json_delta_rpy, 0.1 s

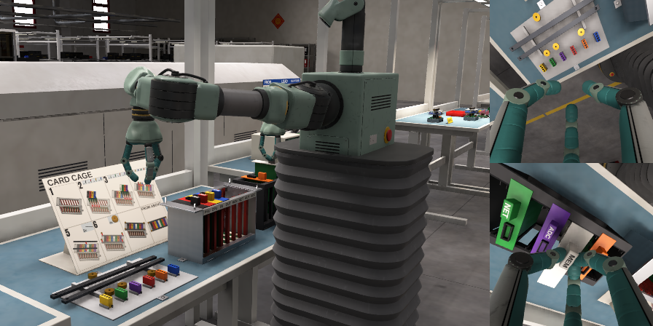R 474 -338 247, 0 1 -100, 1 100 1, 6, tips 0 -16 145, 5 8 143, -5 8 142. L 409 408 315, 0 0 -100, 1 -100 0, 34, tips 0 25 147, 21 -12 147, -22 -12 147. Base. Camera -562 1376 627, 55 -81 -20, -83 -56 2

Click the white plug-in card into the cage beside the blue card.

{"right": {"position": {"x": 0.0, "y": -0.2, "z": 23.9}, "grip": 0.33}}
